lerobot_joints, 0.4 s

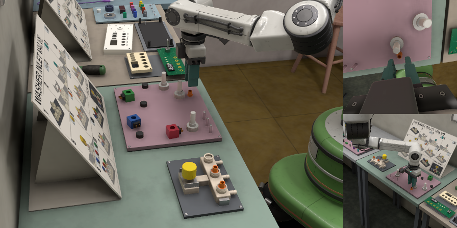R joints -34 54 103 102 -52 -87 -49, 654 -190 54, 0 0 -100, -42 -91 0, 24. Torso joints 553. Base. Camera 1449 757 744, -51 -66 -55, -80 60 2
{"j1.pos": -33.9, "j2.pos": 53.9, "j3.pos": 102.8, "j4.pos": 102.3, "j5.pos": -52.1, "j6.pos": -87.3, "j7.pos": -48.8, "grip.pos": 25, "t1.pos": 553.3, "forward.pos": 0.0, "left.pos": 0.0, "turn_left.pos": 0.0}

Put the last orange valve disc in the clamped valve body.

{"j1.pos": -34.0, "j2.pos": 52.5, "j3.pos": 103.9, "j4.pos": 99.9, "j5.pos": -50.7, "j6.pos": -85.3, "j7.pos": -47.6, "grip.pos": 25, "t1.pos": 553.3, "forward.pos": 0.2, "left.pos": 0.0, "turn_left.pos": 0.0}
